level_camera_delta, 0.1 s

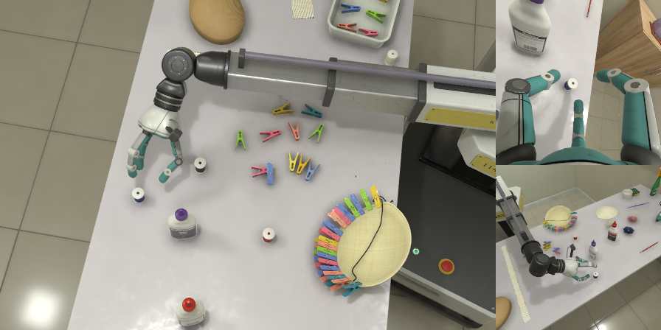R -162 1398 571, -30 58 -76, -95 -11 29, 63, tips 0 -40 147, 35 20 147, -34 20 147. Camera 2202, 4 92 39, 100 -4 0

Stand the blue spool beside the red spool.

R500520500498500501499t500500500i500500500m500500500
